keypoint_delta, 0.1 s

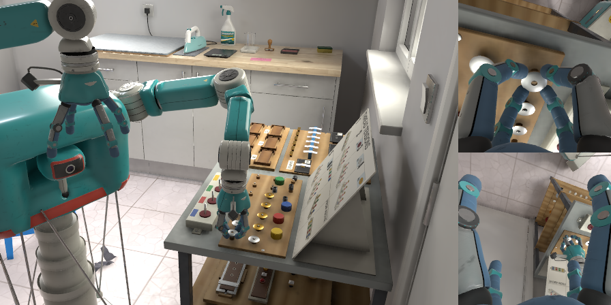R -244 293 678, 0 100 0, 67 0 75, 126, tips 0 -73 123, 72 0 123, 0 72 123, -72 0 123. L 17 618 856, -1 100 0, -72 0 -69, 23, tips 0 18 123, 19 0 122, 0 -19 123, -18 0 123. Base. Camera 1450, 1 42 91, 100 -2 0

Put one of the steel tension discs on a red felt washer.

R500500500499500500499500500 L498481502511499511489499490t500495499i497500499m500504498r504500499
